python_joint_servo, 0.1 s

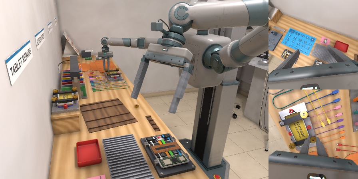R joints 56 76 -49 63 -100 93 101, 505 -772 815, 0 0 -100, 89 -46 0, 27. L joints -12 123 19 108 -83 70 -117, 576 538 1103, 41 25 -88, 52 -85 0, 128. Torso joints 602. Base. Camera 783 1025 1361, -27 -88 -39, -96 29 1
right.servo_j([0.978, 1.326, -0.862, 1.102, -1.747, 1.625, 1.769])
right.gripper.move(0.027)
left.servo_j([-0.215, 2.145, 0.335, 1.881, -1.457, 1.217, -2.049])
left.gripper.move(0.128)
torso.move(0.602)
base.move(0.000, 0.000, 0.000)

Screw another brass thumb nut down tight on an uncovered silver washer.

right.servo_j([0.975, 1.325, -0.858, 1.100, -1.749, 1.627, 1.889])
right.gripper.move(0.019)
base.move(0.000, 0.000, -0.001)
